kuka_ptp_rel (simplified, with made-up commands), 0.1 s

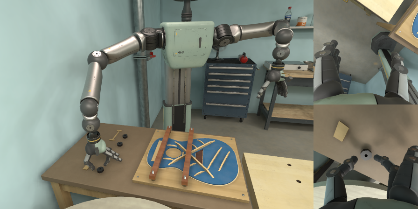R joints 67 62 -101 62 -57 4 -13, 485 -565 42, 0 0 -100, -28 96 0, 40, tips 0 -30 145, 23 99 132, 0 28 146, -23 101 130. L joints 133 81 -137 126 -84 3 -137, 371 413 276, -1 1 -100, 0 -100 -1, 126, tips 0 76 145, 23 -74 147, 0 -74 147, -23 -74 147. Torso joints 929. Base. Camera 1226 -391 670, -90 15 -41, 17 98 -3

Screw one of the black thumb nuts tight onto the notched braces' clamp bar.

R: PTP_REL {A1 -0.47, A2 -0.46, A3 -0.05, A4 -0.73, A5 0.45, A6 0.22, A7 -0.14}
R: GRIP(39.5)
